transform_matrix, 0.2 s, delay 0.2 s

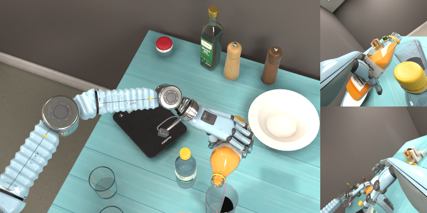R 561 -28 407, -14 96 -24, 99 14 -1, 108, tips 16 23 126, 25 155 127, 7 155 127, -11 156 122, -28 156 103. L 722 284 164, 11 -13 -99, -78 60 -17, 74, tips 16 -39 128, 24 -129 127, 6 -131 127, -11 -137 122, -27 -137 107. Camera 457 -210 1363, 8 50 -86, 96 -27 -6
right matrix: -0.027 0.990 -0.139 0.561 0.235 0.142 0.962 -0.028 0.972 -0.006 -0.237 0.407; gripper: 0.108; thumb: 0.016 0.023 0.126; index: 0.025 0.155 0.127; middle: 0.007 0.155 0.127; ring: -0.011 0.156 0.122; little: -0.028 0.156 0.103
left matrix: -0.615 -0.781 0.108 0.722 -0.788 0.602 -0.133 0.284 0.039 -0.167 -0.985 0.164; gripper: 0.074; thumb: 0.016 -0.039 0.128; index: 0.024 -0.129 0.127; middle: 0.006 -0.131 0.127; ring: -0.011 -0.137 0.122; little: -0.027 -0.137 0.107

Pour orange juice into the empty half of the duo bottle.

right matrix: -0.028 0.990 -0.139 0.560 0.235 0.141 0.962 -0.028 0.972 -0.005 -0.236 0.408
left matrix: -0.615 -0.775 0.147 0.724 -0.789 0.609 -0.084 0.286 -0.024 -0.167 -0.986 0.172; gripper: 0.059; thumb: 0.016 -0.048 0.129; index: 0.024 -0.121 0.128; middle: 0.006 -0.125 0.127; ring: -0.011 -0.136 0.123; little: -0.028 -0.136 0.107
